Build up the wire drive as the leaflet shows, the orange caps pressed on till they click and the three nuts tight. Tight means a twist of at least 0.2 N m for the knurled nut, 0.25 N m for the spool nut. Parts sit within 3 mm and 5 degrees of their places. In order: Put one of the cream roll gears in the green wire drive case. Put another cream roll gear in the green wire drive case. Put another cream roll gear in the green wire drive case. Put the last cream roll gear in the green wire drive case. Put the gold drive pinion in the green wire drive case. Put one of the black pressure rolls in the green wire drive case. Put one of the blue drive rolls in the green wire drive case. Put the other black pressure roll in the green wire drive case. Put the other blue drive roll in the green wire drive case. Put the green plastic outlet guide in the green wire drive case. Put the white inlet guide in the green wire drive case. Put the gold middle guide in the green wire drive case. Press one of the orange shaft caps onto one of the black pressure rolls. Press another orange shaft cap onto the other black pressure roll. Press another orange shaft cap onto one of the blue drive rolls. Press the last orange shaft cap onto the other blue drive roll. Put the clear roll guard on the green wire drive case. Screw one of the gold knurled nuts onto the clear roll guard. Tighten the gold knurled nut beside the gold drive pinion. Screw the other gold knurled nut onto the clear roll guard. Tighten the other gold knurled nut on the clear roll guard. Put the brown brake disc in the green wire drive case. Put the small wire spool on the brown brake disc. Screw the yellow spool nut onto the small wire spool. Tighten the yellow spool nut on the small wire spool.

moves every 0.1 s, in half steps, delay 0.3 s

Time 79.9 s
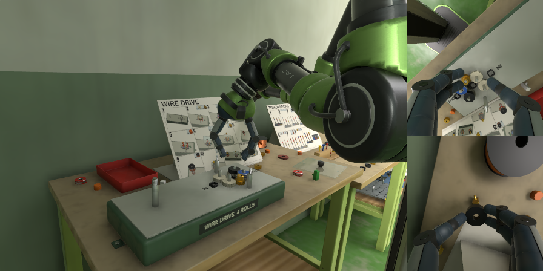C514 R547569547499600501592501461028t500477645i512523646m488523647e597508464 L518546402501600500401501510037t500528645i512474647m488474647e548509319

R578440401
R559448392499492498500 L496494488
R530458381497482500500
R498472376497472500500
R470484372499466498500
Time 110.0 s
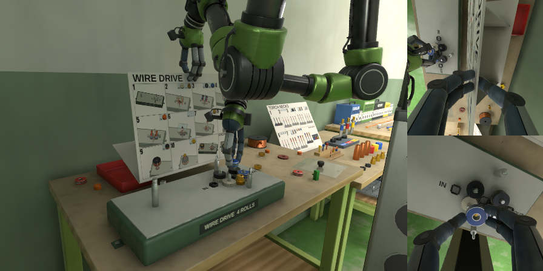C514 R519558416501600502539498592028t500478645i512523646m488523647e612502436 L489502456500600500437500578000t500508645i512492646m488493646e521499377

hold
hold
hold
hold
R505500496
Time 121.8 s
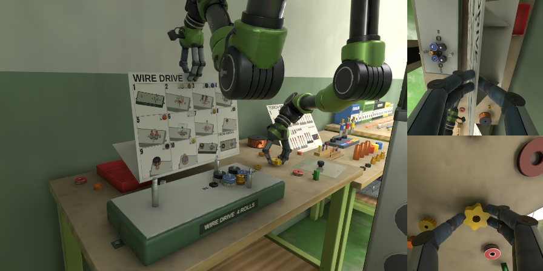C514 R575583493500600500595500530032t500476645i512525646m488525647e601501416 L490502456500600500437500578000t500508645i512492646m488493646e521499377

R503512500
R503510500
hold
R500498497
hold
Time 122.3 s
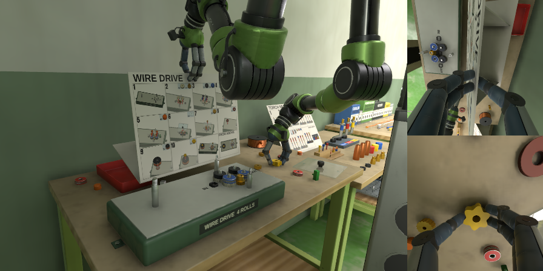C514 R575584493500600500595500531032t500476645i512525646m488525647e600501416 L490502456500600500437500578000t500508645i512492646m488493646e521499377

hold
hold
hold
hold
Rt500508498i500492498m500492498
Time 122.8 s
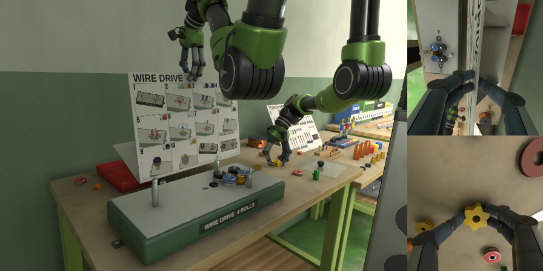C514 R575584493500600501595500531032t500476645i512525646m488525647e600501416 L490502456500600500437500578000t500508645i512492646m488493646e521499377

R500498500t500503499i500497499m500497499 L503496498
R500496500t500499500i500501500m500501500 L513498507
R500492500t500498500i500502500m500502500 L527498519
R502474499498500501500t500497500i500503500m500503500 L544498534
R508452497t500496500i500504500m500504500 L558496544
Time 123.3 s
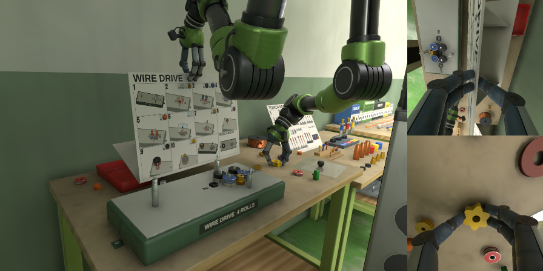C514 R575584493500600501595500531033t500475645i512525646m488525647e600501416 L490502456500600500437500578000t500508645i512492646m488493646e521499377

R525434493497506500500t500494500i500506500m500505500 L571496554
R544426489499510498500i500504500 L583496563
R562418486500516500500 L588496566
R573414484500518500500 L588498566
R575416483500518500500 L580502562
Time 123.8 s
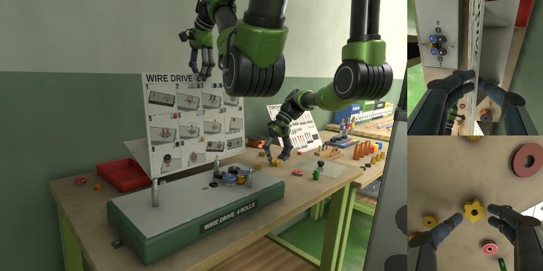C514 R576578493500600500595500530042t500470645i512529646m488529647e600501415 L498502463500600500437500578000t500508645i512492646m488493646e523497381

R569422485499516498500 L568508553
R557436486499512498500 L548522536
R544450489499510498500 L529536521
R527470492 L513548507
R514484495 L504552499
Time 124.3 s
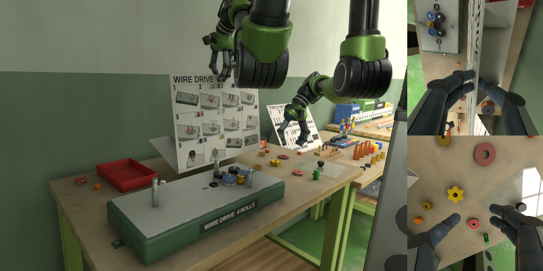C514 R590561491499600500598501519048t500467645i512532646m488532647e594499409 L516503477500600499437500578000t500508645i512492646m488493646e528494391

L497552500
L490546510
L477536525
L466526541
L458518550
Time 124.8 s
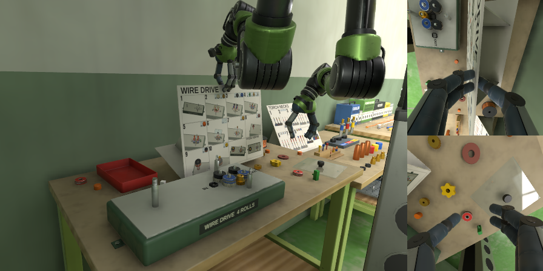C514 R596555489500600499599500514048t500467645i512532646m488532647e592499409 L519512480500600500437500578000t500508645i512492646m488493646e529495389

L454518552
L458522550
L460524546
L463524543t500486493m500510495
L465524539
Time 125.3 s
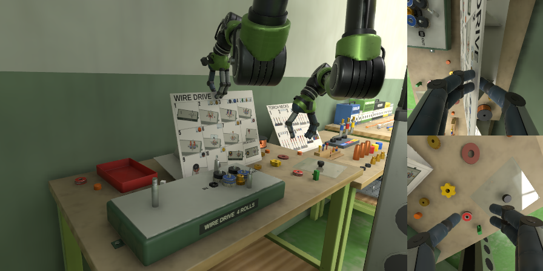C514 R596555489500600499599500514048t500467645i512532646m488532647e592499409 L512518488500600499437501578000t500509645i512493646m488494645e527492394

L473522533i500507497m500510496
L478518524
L487510515
hold
hold
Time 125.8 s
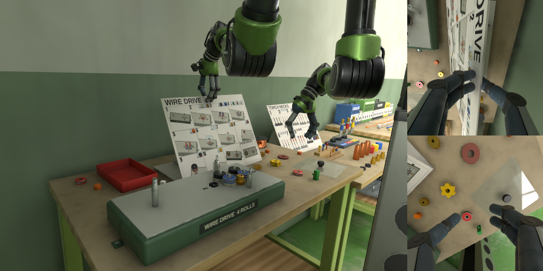C514 R596555489500600499599500514048t500467645i512532646m488532647e592499409 L504523498500600499437501578000t500510645i512493646m488494645e524488401

hold
hold
R502502489500508500500t500508500i500492500m500491500 L500502497t500492497i500504499m500505498
R503508478500518500500t500511500i500488500m500488500 Lt500499500i500501500m500501500
R505514464500530500500t500501500i500499500m500499500 L500500497t500502500i500498500m500498500
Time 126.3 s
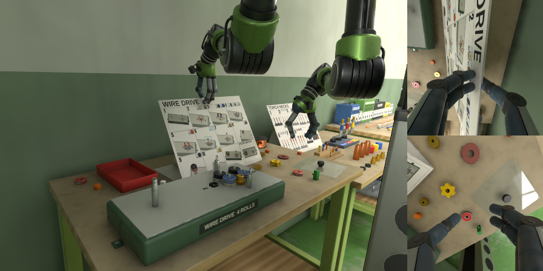C514 R596555489500600499599500514048t500467645i512532646m488532647e592499409 L503525500500600499437501578000t500510645i512493646m488494645e523486403

R508518454500538500500t500505499i500496499m500496499 Lt500503500i500497500m500497500
R508520448502542499500t500502500i500499500m500499500 L500498497t500504499i500496500m500496500
R509522446502544499500t500506499i500495499m500494499 L500492497t500507499i500491500m500491500
R509524443502546499500t500507499i500493499m500492499 L502470496t500510500i500488501m500487501
R509524443502546499500t500499500i500500501m500499500 L501450492501498502500t500508500
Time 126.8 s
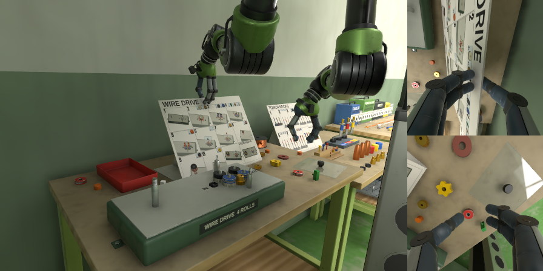C514 R597557484500600499600500497034t500474645i512525646m488525647e588497403 L503525500500600500437500578005t500513646i512491646m488492645e523487403

R509524443502546499500t500502500i500498500m500498500 L494446469501492502500
R509524443502546499500t500499501i500500501m500501501 L486456443501486502500i500497500
R509524443500546500500t500502500i500498500m500498500 L479472410500478500500
R509522443500546500500t500506499i500495499m500495499 L474482389500472500500
R507520447500542500500t500500501i500500501m500501500 L469492377500466500500
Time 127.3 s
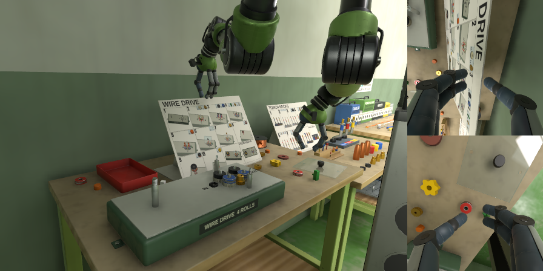C514 R599563473500600500594500465024t500479644i512521646m488519646e577490393 L502518498499600501435499576027t500523645i512479647m488479646e523487403

R506518452502538499500i500501500 L469502373500466500500
R507516462502532499500 L471526379499468498500
R505512471500524500500 L474550389497470500500
R505508484500514500500t500499500 L476576403497472500500
L482590413498476501500m500499500
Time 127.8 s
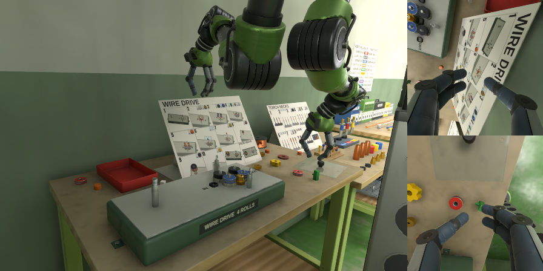C514 R600567462500600500579501438022t500480645i512519647m488519646e559483393 L496516476499600502421499561028t500523645i512478646m488478646e523495388

L483594425500478500500
L486588435500482500500
L488574448500486500500
L492560463498490501500
L496536478
